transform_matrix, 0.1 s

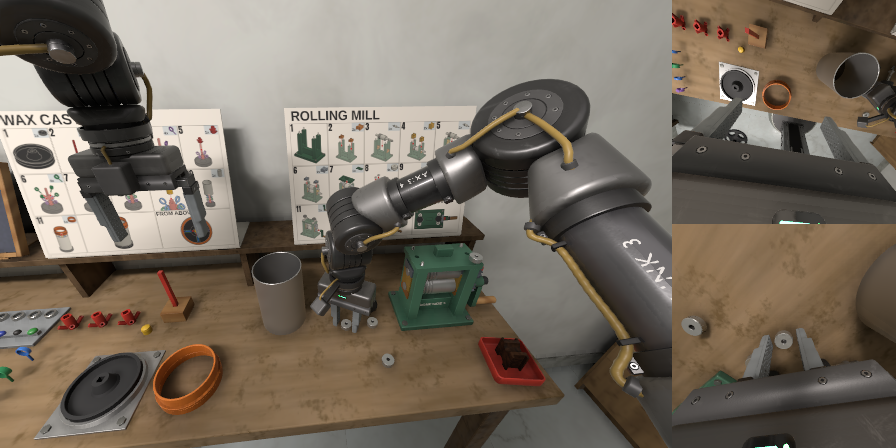R 501 -66 18, 0 0 -100, 47 88 0, 34. L 486 227 293, 0 0 -100, 0 -100 0, 110. Base. Camera 140 -9 498, 85 -8 -52, -10 -100 0
right matrix: -0.881 0.473 -0.001 0.501 0.473 0.881 -0.004 -0.066 -0.001 -0.004 -1.000 0.018; gripper: 0.034
left matrix: 1.000 0.000 0.000 0.486 0.000 -1.000 0.000 0.227 0.000 0.000 -1.000 0.293; gripper: 0.110
base: 0.000 0.000 0.000

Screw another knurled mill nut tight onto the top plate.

right matrix: -0.881 0.473 0.000 0.501 0.473 0.881 -0.004 -0.067 -0.002 -0.004 -1.000 0.016
left matrix: 1.000 0.001 0.000 0.486 0.001 -1.000 0.000 0.227 0.000 0.000 -1.000 0.293
